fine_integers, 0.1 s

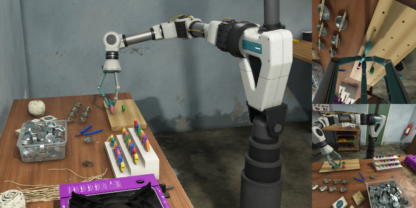R 458 -556 57, 12 32 -94, -96 28 -3, 8, tips 0 -16 200, 6 4 200, -7 4 200. Base. Camera 894 1190 647, -33 -89 -31, -94 35 0
45782,-55622,5729,-17077,22631,2718,825,0,-1582,19980,588,403,19979,-749,429,19996,0,0,0

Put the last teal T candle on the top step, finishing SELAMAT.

45791,-55617,5735,-17077,22631,2715,0,0,-1235,19869,288,154,19829,-294,178,19846,0,4,0
